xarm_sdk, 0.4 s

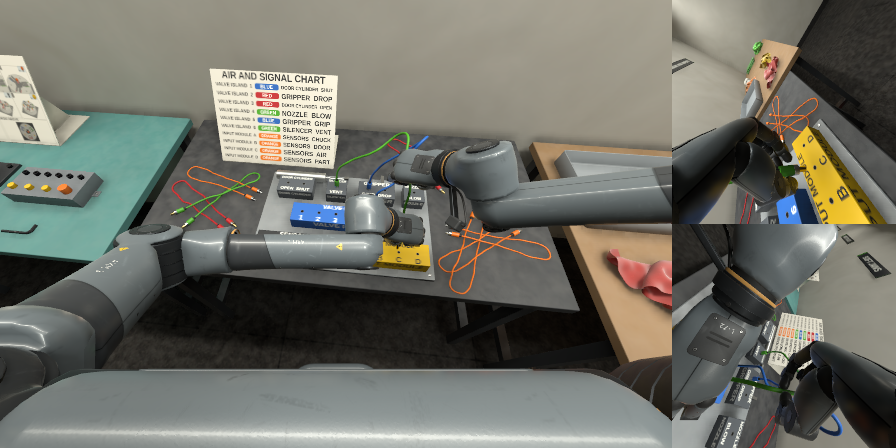R 528 -169 261, 50 -24 -83, 43 90 0, 0, tips 16 36 107, 25 53 108, 6 45 64, -14 43 56. L 449 -162 131, 37 -3 -93, 3 100 -1, 21, tips 17 -28 124, 25 -65 125, 6 -66 125, -14 -66 121. Base. Head 0 57. Camera 120 0 716, 54 0 -84, 0 -100 0
right.set_servo_cartesian([528.3, -168.6, 261.1, 180.0, 33.6, 154.4])
right.set_gripper_position(0)
right.move_thumb(16.5, 36.3, 107.2)
right.move_index(24.5, 53.2, 108.5)
right.move_middle(5.6, 45.1, 63.5)
right.move_ring(-13.6, 43.1, 56.2)
left.set_servo_cartesian([448.9, -161.8, 131.1, -179.1, 22.1, 178.4])
left.set_gripper_position(183)
left.move_thumb(16.9, -28.3, 123.7)
left.move_index(25.1, -65.0, 124.9)
left.move_middle(5.6, -65.9, 124.9)
left.move_ring(-14.3, -66.0, 120.8)
base.move(0.0, 0.0, 0.0)
head.move(0.0, 57.3)

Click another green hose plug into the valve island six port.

right.set_servo_cartesian([528.3, -168.4, 261.1, 180.0, 33.6, 154.4])
right.move_thumb(18.3, 42.2, 104.4)
right.move_index(24.5, 47.4, 105.0)
right.move_middle(5.6, 45.1, 63.4)
right.move_ring(-13.4, 42.6, 56.4)
left.set_servo_cartesian([448.7, -161.9, 131.1, -179.1, 22.1, 178.4])
left.set_gripper_position(176)
left.move_thumb(16.9, -29.7, 123.7)
left.move_index(25.1, -63.0, 124.9)
left.move_middle(5.6, -64.4, 124.9)
left.move_ring(-14.5, -65.5, 120.8)
